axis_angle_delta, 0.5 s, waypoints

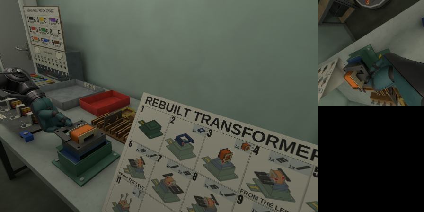R 648 -100 102, 33 -94 -4, -9 1 -100, 0, tips 15 41 122, 23 57 122, 7 55 123, -8 29 64, -17 31 56. Base. Camera 416 -563 402, 79 45 -42, 53 -84 8

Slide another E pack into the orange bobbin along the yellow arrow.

position: 0.1 -1.4 -0.5; rotation: -0.11 0.99 0.00 0.5; gripper: 0.0; thumb: -0.1 1.4 -0.6; index: -0.1 -0.5 -0.1; middle: -0.1 -0.8 -0.4; ring: 0.0 0.0 -0.1; little: 0.0 0.0 0.1
base: 0.0 0.0 0.0
